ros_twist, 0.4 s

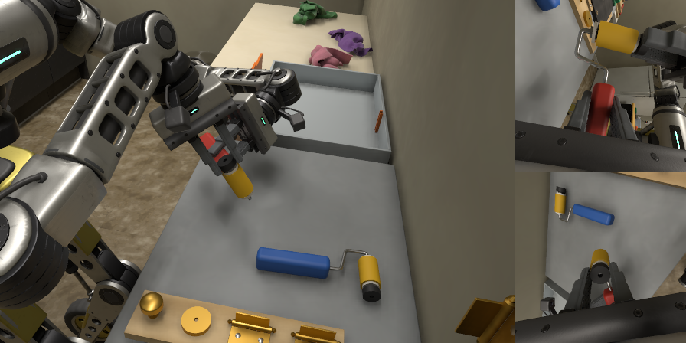R 465 -17 1029, 47 12 -87, -73 -50 -46, 27. L 435 64 971, -40 -85 -33, -47 -12 88, 28. Base. Camera 587 -510 1395, -11 79 -60, 98 19 7

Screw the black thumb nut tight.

right_twist: {linear: {x: 0.000, y: 0.000, z: 0.001}, angular: {x: 0.27, y: 0.08, z: -0.48}}
right_gripper: {position: 0.017}
left_twist: {linear: {x: 0.000, y: 0.000, z: 0.000}, angular: {x: 0.00, y: 0.00, z: 0.00}}
left_gripper: {position: 0.000}
cmd_vel: {linear: {x: 0.000, y: 0.000}, angular: {z: 0.000}}
